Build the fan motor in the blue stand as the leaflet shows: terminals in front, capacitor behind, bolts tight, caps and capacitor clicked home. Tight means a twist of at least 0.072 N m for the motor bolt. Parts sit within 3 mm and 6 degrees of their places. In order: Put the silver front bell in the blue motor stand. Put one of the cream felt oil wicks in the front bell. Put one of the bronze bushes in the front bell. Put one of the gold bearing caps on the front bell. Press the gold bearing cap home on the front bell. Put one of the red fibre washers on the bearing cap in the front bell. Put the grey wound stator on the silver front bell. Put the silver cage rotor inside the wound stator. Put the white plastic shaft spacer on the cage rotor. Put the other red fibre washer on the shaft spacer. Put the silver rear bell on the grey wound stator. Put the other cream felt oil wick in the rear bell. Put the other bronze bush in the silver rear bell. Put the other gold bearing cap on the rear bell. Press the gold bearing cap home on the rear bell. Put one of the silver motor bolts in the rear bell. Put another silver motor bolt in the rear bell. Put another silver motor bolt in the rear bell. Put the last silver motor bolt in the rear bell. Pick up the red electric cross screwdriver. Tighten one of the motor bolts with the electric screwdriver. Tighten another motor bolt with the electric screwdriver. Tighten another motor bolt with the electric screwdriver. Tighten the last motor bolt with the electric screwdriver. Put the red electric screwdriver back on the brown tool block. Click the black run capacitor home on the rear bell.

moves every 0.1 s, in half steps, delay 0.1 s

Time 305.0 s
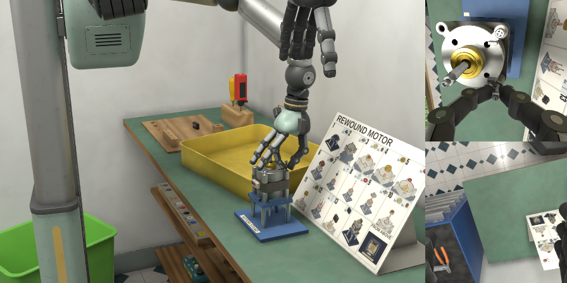C519 R539540480499600500480500598126t500425645i523574647m500574647r477574647e464455481 L545631595487599496594514530008t500514645i523412640m500489647r477411640e513525649

Li500489492r500493494
Li500492494r500492493
hold
Li500496496r500495496
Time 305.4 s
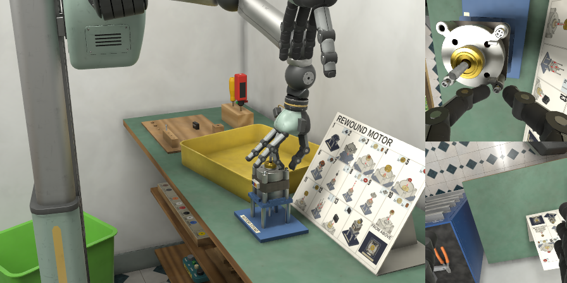C519 R539540480499600500480500598126t500425645i523574647m500574647r477574647e464455481 L545631595487599496594514530013t500516645i523401632m500486647r477401632e513525649

Li500497497
hold
hold
L496476502t500501500m500498500
L496454502
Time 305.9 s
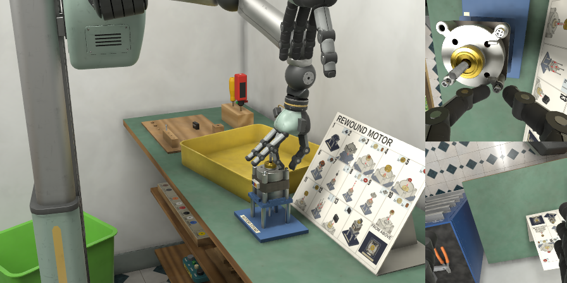C519 R539540480499600500480500598126t500425645i523574647m500574647r477574647e464455481 L545630595487599496594514530013t500516645i523400632m500486647r477398629e513524650

L498440503
L495438504
L488448516
L480468534e504474540
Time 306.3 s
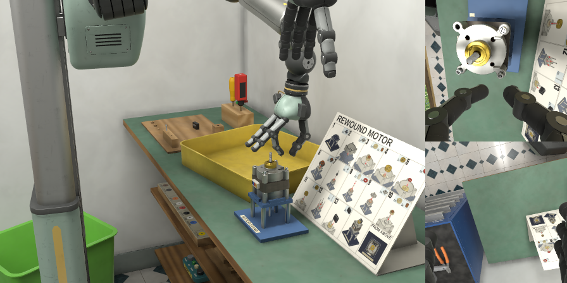C519 R539540480499600500480500598126t500425645i523574647m500574647r477574647e464455481 L545618595487599496594513530015t500517645i523400632m500484647r477398629e514517655

L469482561e500480567
L458492584500500500500e497486591
L447502601
L440510613
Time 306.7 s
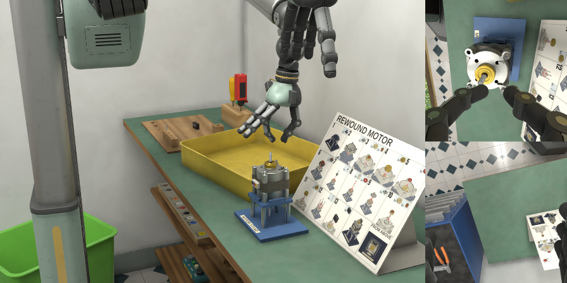C519 R539541480499600500480499598126t500425645i523574647m500574647r477574647e464455481 L538615609488599496594513531015t500517645i523400632m500484647r477398629e513513674

L441514616
L440516613
L441518612
L442520614e450496596
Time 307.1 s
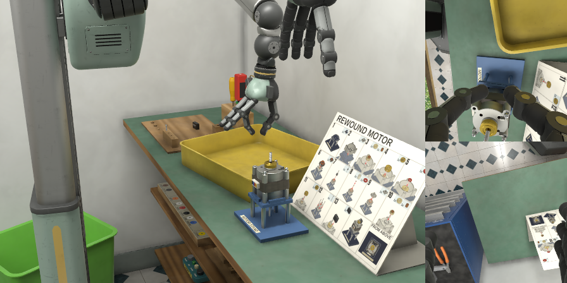C519 R539540480499600500480500598126t500425645i523574647m500574647r477574647e464455481 L525618634487599496594513530015t500517645i523400632m500484647r477398629e504514699

L442520614501500498500
L441520616
L441522612
L442522614
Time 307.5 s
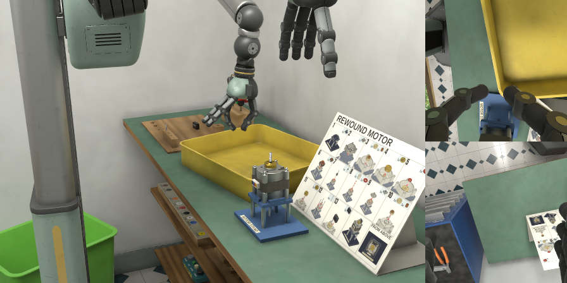C519 R539540480499600500480500598126t500425645i523574647m500574647r477574647e464455481 L514622656488599496594512531015t500517645i523400632m500484647r477398629e494514715

L441522616
L442522614e409498567
L441522612e402510561
L441522612e393518555
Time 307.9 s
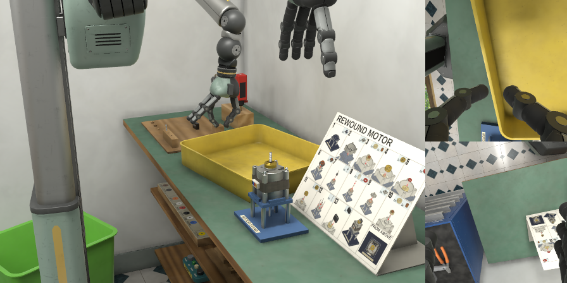C519 R539540480499600500480500598126t500425645i523574647m500574647r477574647e464455481 L500628683488599496594513531015t500517645i523400632m500484647r477398629e469515736

L439524615e388518548
L442524614501500498500e391520536
L439524615e396512527
L439524615
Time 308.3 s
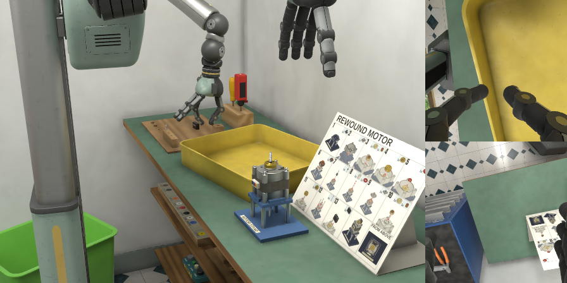C519 R539540480499600500480500598126t500425645i523574647m500574647r477574647e464455481 L488633708488599496594513531015t500517645i523400632m500484647r477398629e444519744

L444524611
L441526612
L442524610
L441524612
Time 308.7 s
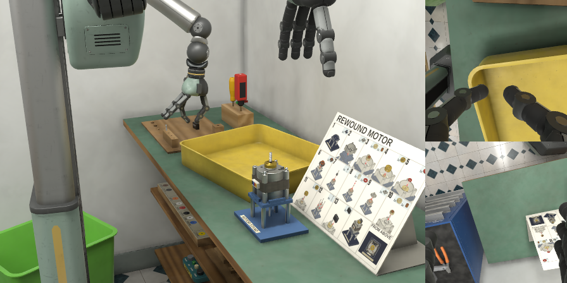C519 R539540480499600500480500598126t500425645i523574647m500574647r477574647e464455481 L476639732488599496594513531015t500517645i523400632m500484647r477398629e428519746

L442524610501500498500
L442526610
L442524610
L443524608
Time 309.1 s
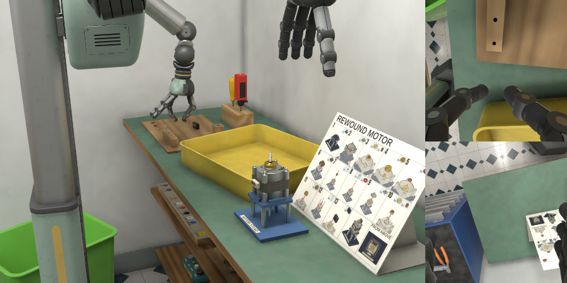C519 R539540480499600500480500598126t500425645i523574647m500574647r477574647e464455481 L465644754488599495594512531015t500517645i523400632m500484647r477398629e422520746

L446522600503500499500
L454520586
L461514570
L473510549
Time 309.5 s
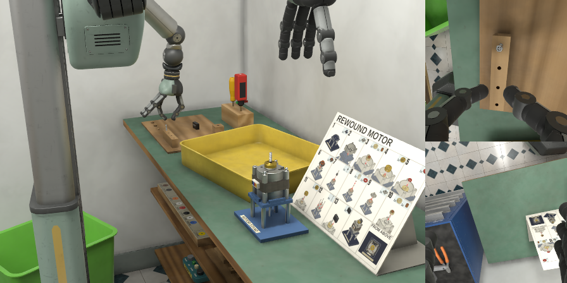C519 R539540480499600500480500598126t500425645i523574647m500574647r477574647e464455481 L453650778488599496594512531015t500517645i523400632m500484647r477398629e424523746

L486504524
L496500507
L498498499
hold
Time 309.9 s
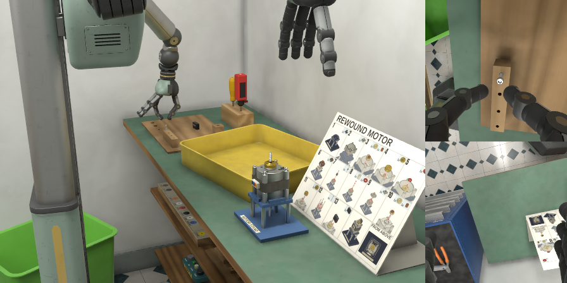C519 R539540480499600500480500598126t500425645i523574647m500574647r477574647e464455481 L450651783489599496594512531015t500517645i523400632m500484647r477398629e426524746

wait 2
L499498497
L500498496
L500498496
hold
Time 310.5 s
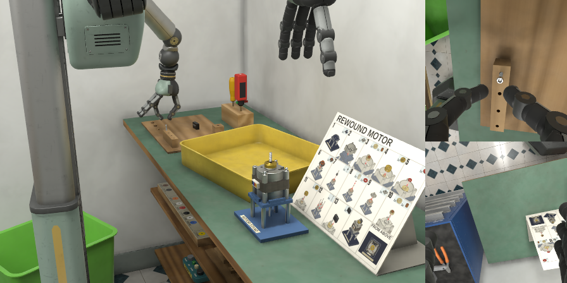C519 R539540480499600500480500598126t500425645i523574647m500574647r477574647e464455481 L450651782488599496594512531015t500517645i523400632m500484647r477398629e426523746

hold
L499514497
L499528497
L498534499
L498534499
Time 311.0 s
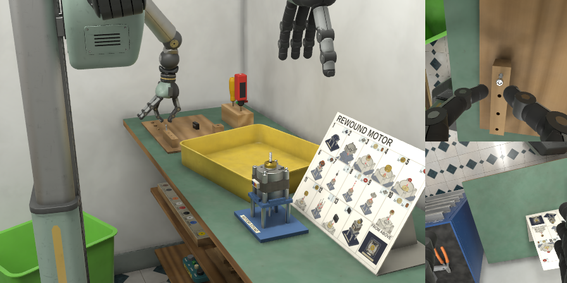C519 R539540480499600500480500598126t500425645i523574647m500574647r477574647e464455481 L451655782488599496594512531015t500517645i523400632m500484647r477398629e429526745

L498530499
L498520499e508522495
L498508499
hold
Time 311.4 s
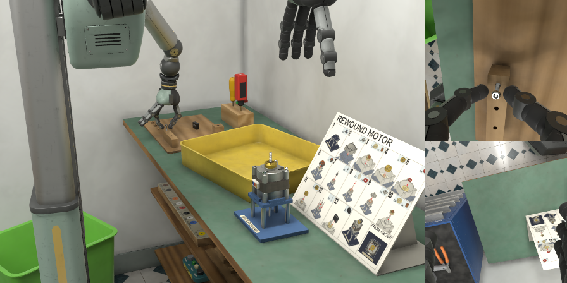C519 R539540480499600500480500598126t500425645i523574647m500574647r477574647e464455481 L451661782488599496594512531015t500517645i523400632m500484647r477398629e431530745

hold
hold
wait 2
L500498500
L499496502
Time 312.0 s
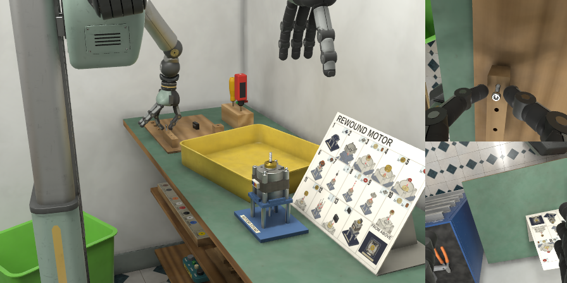C519 R539540480499600500480500598126t500425645i523574647m500574647r477574647e464455481 L451661782488599496594512531015t500517645i523400632m500484647r477398629e431530745

hold
L500498500
hold
hold
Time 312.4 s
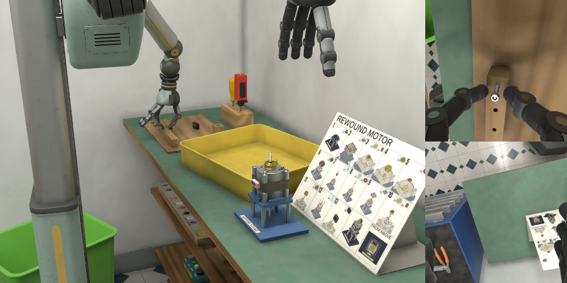C519 R539540480499600500480500598126t500425645i523574647m500574647r477574647e464455481 L451661783489599496594512531015t500517645i523400632m500484647r477398629e432531744

L498498496
hold
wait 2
Lt500495500m500503500
L498500499t500494500m500505500
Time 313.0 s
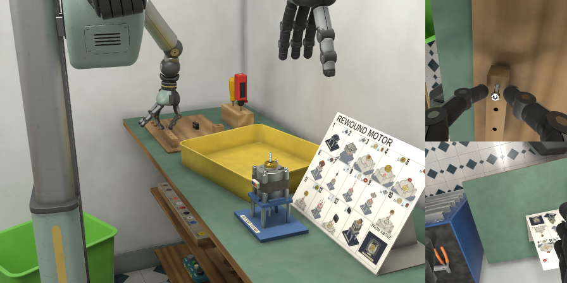C519 R539540480499600500480500598126t500425645i523574647m500574647r477574647e464455481 L451661782489599496594512531014t500517645i523400632m500484647r477398629e431530745

Lt500494500m500505500
Lt500494500m500505500
Lm500505500
Lt500499499m500505500
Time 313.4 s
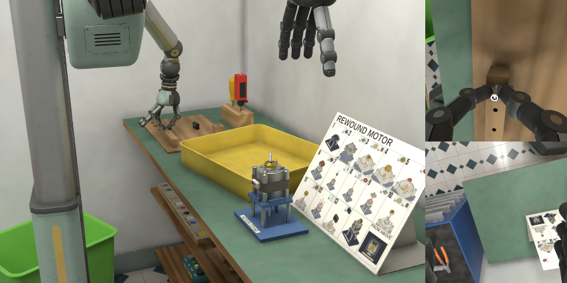C519 R539540480499600500480500598126t500425645i523574647m500574647r477574647e464455481 L451661783489599496594512531004t500512646i523400632m500490647r477398629e432531744

Lm500505500
Lt500495498m500503498
Lt500491497i500500499m500507496r500504503
Li500503503r500506505
